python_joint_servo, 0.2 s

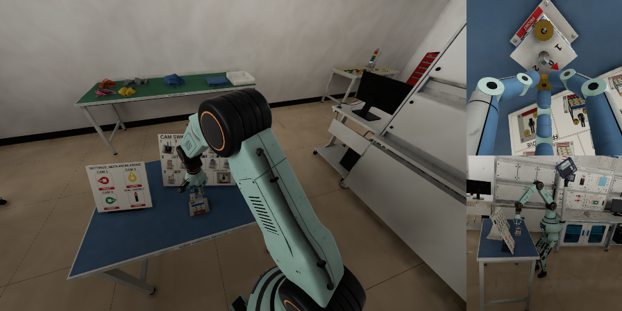R joints -6 32 100 -1 40 10, 499 55 114, 1 0 -100, 100 -5 1, 13, tips 0 -15 146, 12 7 146, -14 8 146. Torso joints 290. Base. Camera 41 164 748, 61 -41 -68, -56 -83 0
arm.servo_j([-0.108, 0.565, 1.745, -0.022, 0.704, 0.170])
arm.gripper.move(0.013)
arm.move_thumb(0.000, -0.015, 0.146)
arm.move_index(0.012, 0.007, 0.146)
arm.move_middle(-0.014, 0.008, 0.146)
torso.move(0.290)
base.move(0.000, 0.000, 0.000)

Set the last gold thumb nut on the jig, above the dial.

arm.servo_j([-0.108, 0.570, 1.746, -0.022, 0.697, 0.170])
arm.gripper.move(0.001)
arm.move_thumb(0.000, -0.008, 0.143)
arm.move_index(0.004, 0.003, 0.142)
arm.move_middle(-0.005, 0.002, 0.141)
